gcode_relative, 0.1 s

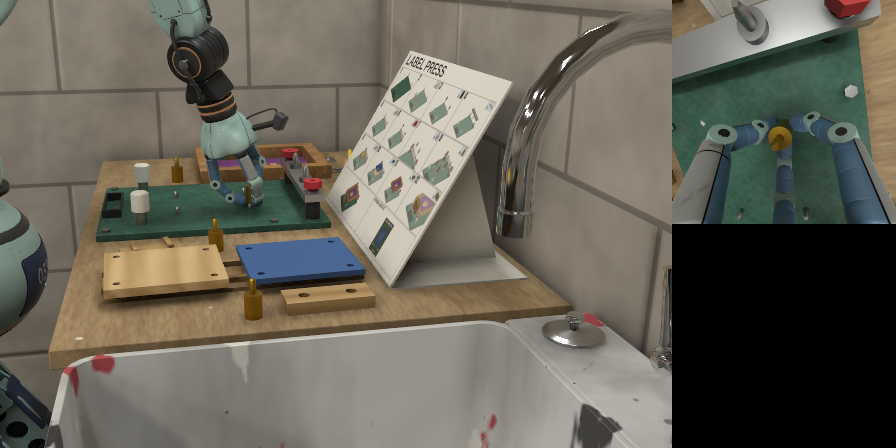R 390 85 34, 30 11 -95, -64 -71 -28, 16, tips 0 -17 146, 17 5 145, -10 7 145. Base. Camera 266 -1184 391, 20 93 -30, 98 -21 1

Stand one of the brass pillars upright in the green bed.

G91 G1 X-0.1 Y-0.2 Z3.0 A-0.2 B0.0 C0.0 S0.7
